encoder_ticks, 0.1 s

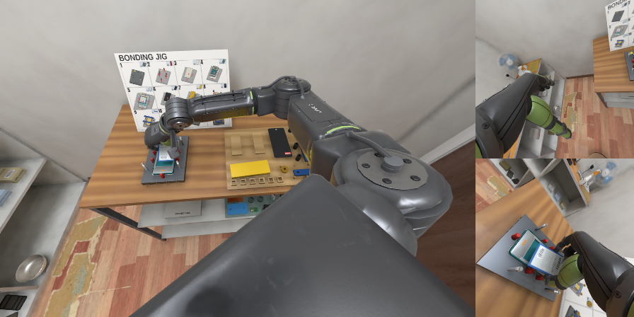R joints 71 34 -85 97 53 -51 8, 542 -57 77, 24 -14 -96, 53 85 1, 35, tips 15 12 124, 15 81 125, 6 45 63, -10 43 56, -22 42 51. L joints 126 70 -74 101 92 -105 31, 402 371 477, 0 0 -100, -100 0 0, 96, tips 15 12 123, 21 -106 124, 4 -106 125, -13 -107 122, -28 -104 102. Torso joints 424. Base. Head -37 56. Camera 80 -40 580, 44 -33 -83, -60 -80 0
2852,2431,1084,3149,2649,1471,2134,35,15,12,124,15,81,125,6,45,63,-10,43,56,-22,42,51,3478,2845,1211,3192,3099,852,2398,96,15,12,123,21,-106,124,4,-106,125,-13,-107,122,-28,-104,102,424,0,0,2048,1632,2688

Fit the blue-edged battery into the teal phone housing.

2839,2395,1082,3114,2622,1483,2144,20,16,24,123,16,70,124,6,45,63,-10,42,56,-21,42,51,3478,2845,1211,3194,3100,852,2400,96,15,12,123,21,-106,124,4,-106,125,-13,-107,122,-28,-104,102,425,0,0,2048,1633,2688
